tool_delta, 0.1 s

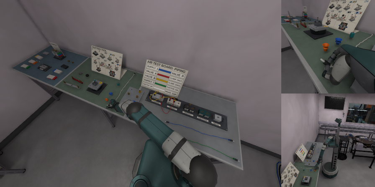R -317 940 505, -59 81 -5, -7 1 100, 0, tips 17 36 105, 19 57 107, 7 45 62. Base. Head 18 55. Camera 1800, 0 82 58, 100 0 0

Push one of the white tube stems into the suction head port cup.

R500499503495514507499t503518490i504481487m500500499 B500500500
